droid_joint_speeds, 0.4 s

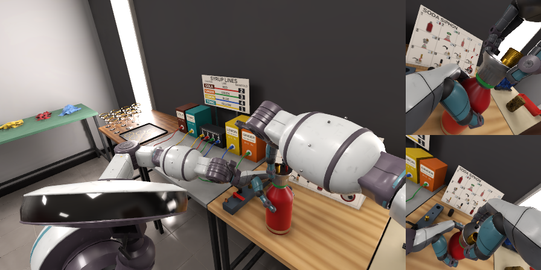R joints 153 34 -89 113 81 -89 82, 689 -3 1121, 0 3 -100, 100 -4 0, 65, tips 21 13 153, 30 98 155, 6 99 154. L joints 124 57 -90 126 53 -28 111, 687 -12 987, -4 -87 -49, -100 4 1, 83, tips 20 -6 153, 30 -108 155, 6 -112 155. Torso joints 286. Base. Camera 117 -340 1577, 55 72 -43, 76 -65 -11

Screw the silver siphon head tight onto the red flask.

[0.03, -0.06, -0.03, -0.02, 0.00, -0.13, 0.23, 0.58, 0.000, 0.000, 0.000, 0.000, 0.000, 0.000, 0.000, 0.000, 0.000, 0.00, 0.00, 0.00, 0.00, 0.00, 0.00, 0.00, 0.43, 0.003, 0.000, 0.000, 0.000, 0.000, 0.000, 0.000, 0.000, 0.000, 0.000, 0.000, 0.000, 0.000]
